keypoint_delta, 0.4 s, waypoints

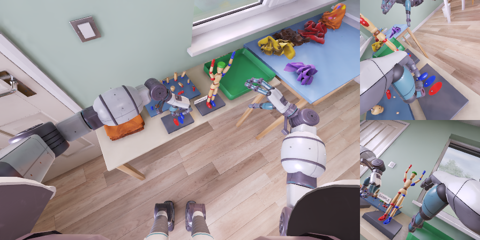R 358 603 467, -66 50 56, -38 -87 33, 119, tips 21 -14 152, 30 130 154, 6 130 154. L 7 742 440, 0 100 0, -98 0 -20, 2, tips 24 -41 132, 27 -73 135, 9 -55 81. Base. Camera 1505, 0 88 47, 100 0 0

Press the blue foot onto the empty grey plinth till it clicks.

R500500500t500500500i500500500m500500500 L498504494499500495490501494t500498499i500502499m500500500 B500500500
